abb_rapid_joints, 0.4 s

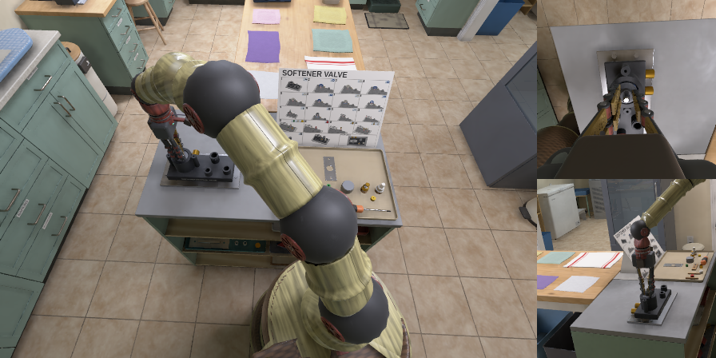R joints -24 35 18 71 0 56 -44, 672 292 123, 0 0 -100, 93 -36 0, 23. Torso joints 266. Camera 44 174 861, 49 -17 -86, -32 -95 1
MoveAbsJ [-24.5,34.8,18.4,70.7,-0.1,55.8,-44.3], vmax, fine, tool0;
g_MoveTo 23.0;
Set_torso [265.5];

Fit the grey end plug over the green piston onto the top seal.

MoveAbsJ [-24.5,34.8,18.4,70.7,-0.1,55.9,-44.3], vmax, fine, tool0;
g_MoveTo 33.1;
